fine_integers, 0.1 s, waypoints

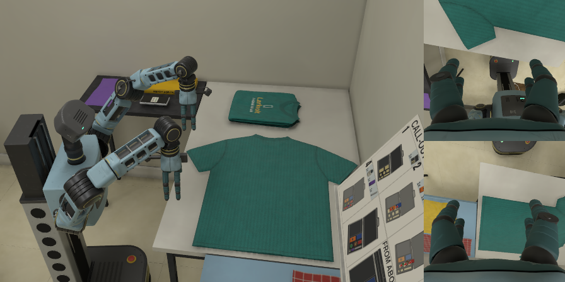R 431 -195 259, 0 0 -100, 0 100 0, 112, tips 19 -66 131, 19 66 131, -19 66 131, -19 -66 131. L 478 149 287, 0 0 -100, 0 -100 0, 112, tips 19 66 131, 19 -66 131, -19 -66 131, -19 66 131. Base. Camera 568 -1284 1270, 0 79 -61, 100 -2 -3
43122,-19474,25927,-3,-31407,9,11170,1858,-6584,13116,1857,6568,13122,-1857,6568,13122,-1857,-6568,13122,47820,14860,28729,31405,5,-6,11170,1857,6609,13105,1857,-6611,13103,-1857,-6609,13103,-1857,6612,13102,0,0,0

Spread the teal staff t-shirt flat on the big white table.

43206,-19608,25816,-7,-31408,-4,11170,1858,-6583,13117,1857,6567,13123,-1857,6567,13123,-1857,-6567,13123,47897,14867,28711,31415,4,-5,11170,1857,6609,13105,1857,-6610,13103,-1857,-6609,13103,-1857,6612,13102,956,3972,-955
